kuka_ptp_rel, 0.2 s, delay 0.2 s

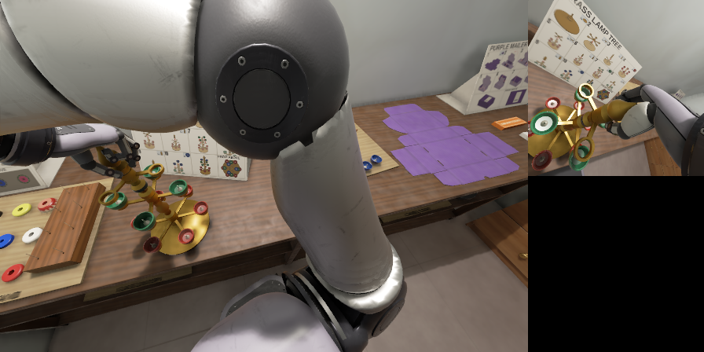R joints 154 -9 58 79 -51 -97 117, 421 82 305, 0 0 -100, 56 -83 0, 17, tips 6 25 103, 19 57 105, 5 53 104, -8 36 47. Torso joints 693. Base. Head -31 54. Camera 111 -38 556, 51 -30 -81, -51 -86 0

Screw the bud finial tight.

PTP_REL {A1 0.20, A2 0.39, A3 -0.04, A4 0.37, A5 0.01, A6 0.08, A7 -0.04}
GRIP(3.5)
SET_index({index_x -0.2, index_y -0.6, index_z -1.0})
